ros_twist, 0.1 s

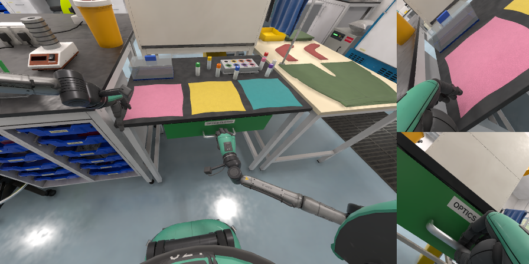R 529 -174 713, 76 -1 -65, 65 -1 76, 4, tips 15 42 123, 18 60 125, 5 62 125, -12 63 121, -28 58 109. L 557 215 873, 0 0 -100, -100 0 0, 96, tips 15 12 123, 21 -106 124, 4 -106 125, -13 -107 122, -28 -104 102. Base. Head -8 42. Camera 155 -12 1249, 61 -10 -78, -14 -99 2

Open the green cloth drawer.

right_twist: {linear: {x: -0.052, y: 0.000, z: -0.001}, angular: {x: 0.00, y: 0.00, z: 0.00}}
right_gripper: {position: 0.000}
right_thumb: {thumb_x: 0.000, thumb_y: 0.000, thumb_z: 0.000}
right_index: {index_x: 0.000, index_y: 0.000, index_z: 0.000}
right_middle: {middle_x: 0.000, middle_y: 0.000, middle_z: 0.000}
right_ring: {ring_x: 0.000, ring_y: 0.000, ring_z: 0.000}
right_little: {little_x: 0.000, little_y: 0.000, little_z: 0.000}
left_twist: {linear: {x: 0.000, y: 0.000, z: 0.000}, angular: {x: 0.00, y: 0.00, z: 0.00}}
left_gripper: {position: 0.096}
left_thumb: {thumb_x: 0.000, thumb_y: 0.000, thumb_z: 0.000}
left_index: {index_x: 0.000, index_y: 0.000, index_z: 0.000}
left_middle: {middle_x: 0.000, middle_y: 0.000, middle_z: 0.000}
left_ring: {ring_x: 0.000, ring_y: 0.000, ring_z: 0.000}
left_little: {little_x: 0.000, little_y: 0.000, little_z: 0.000}
cmd_vel: {linear: {x: 0.000, y: 0.000}, angular: {z: 0.00}}
head: {pan: 0.00, tilt: 0.00}
